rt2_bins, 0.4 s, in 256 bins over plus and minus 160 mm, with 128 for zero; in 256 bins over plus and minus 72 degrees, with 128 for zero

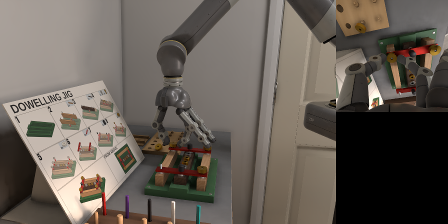R 547 -181 946, -3 1 -100, -80 61 3, 26, tips 0 -26 176, 30 122 160, 0 23 178, -30 124 157. Base. Camera 743 673 1243, -20 -95 -23, -98 20 2

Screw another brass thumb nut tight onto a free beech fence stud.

0 128 129 128 127 128 83 243 128 130 127 128 124 132 128 125 127 128 123 132 128 128 128
